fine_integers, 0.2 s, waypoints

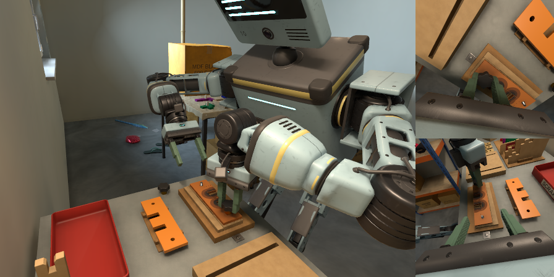R 395 -98 112, 17 78 -60, 98 -20 2, 70. L 418 84 68, 0 0 -100, 24 -97 0, 30. Base. Camera 800 417 453, -62 -68 -38, -75 66 4
39478,-9765,11204,-18543,-15314,-9373,7040,41835,8413,6756,-31166,-3842,59,2968,0,0,0

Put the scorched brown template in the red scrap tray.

39569,-9773,11183,-18512,-15384,-9374,7040,41914,8381,6931,-28831,-12721,-60,2050,31,0,6
